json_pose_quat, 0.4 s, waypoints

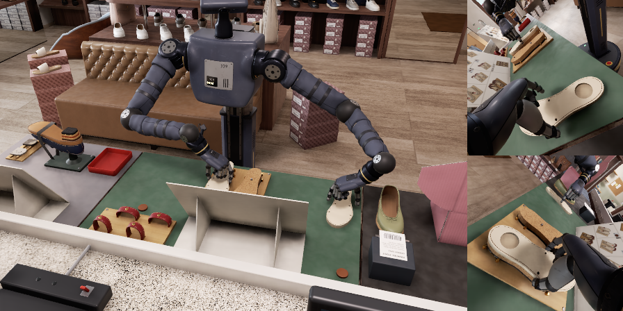R 387 101 58, 2 1 -100, -11 99 0, 45, tips 16 6 124, 15 88 125, 7 45 63, -10 43 56, -22 42 51. L 336 566 37, 0 -2 -100, -8 100 -2, 60, tips 15 4 125, 15 -98 125, 6 -44 74, -10 -40 66, -22 -39 59. Camera 1548 598 988, -78 -30 -55, -34 94 -1
{"right": {"position": [0.387, 0.101, 0.058], "rotation": [0.012, -0.054, 0.998, 0.002], "gripper": 0.045, "thumb": [0.016, 0.006, 0.124], "index": [0.015, 0.088, 0.125], "middle": [0.007, 0.045, 0.063], "ring": [-0.010, 0.043, 0.056], "little": [-0.022, 0.042, 0.051]}, "left": {"position": [0.336, 0.566, 0.037], "rotation": [0.000, -0.041, 0.999, -0.008], "gripper": 0.060, "thumb": [0.015, 0.004, 0.125], "index": [0.015, -0.098, 0.125], "middle": [0.006, -0.044, 0.074], "ring": [-0.010, -0.040, 0.066], "little": [-0.022, -0.039, 0.059]}}

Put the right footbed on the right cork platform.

{"right": {"position": [0.390, 0.114, 0.078], "rotation": [0.008, -0.052, 0.999, 0.012], "gripper": 0.057, "thumb": [0.016, -0.002, 0.124], "index": [0.015, 0.096, 0.125], "middle": [0.007, 0.044, 0.067], "ring": [-0.010, 0.041, 0.058], "little": [-0.021, 0.041, 0.054]}, "left": {"position": [0.336, 0.565, 0.037], "ring": [-0.010, -0.041, 0.065], "little": [-0.021, -0.040, 0.060]}}
